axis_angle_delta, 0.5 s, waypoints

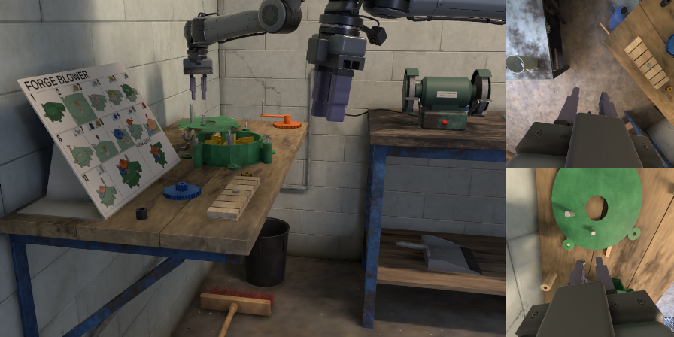R 296 -659 975, 0 0 -100, -99 15 0, 24. L 261 242 1072, 12 1 -99, 9 -100 0, 39. Base. Camera 624 975 1217, -29 -91 -29, -95 30 0

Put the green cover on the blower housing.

right position: 0.0 0.1 0.0; rotation: 0.97 0.21 0.11 0.1
left position: 0.0 0.1 0.0; rotation: 0.96 0.28 -0.03 0.1
base: 0.4 -9.3 0.0
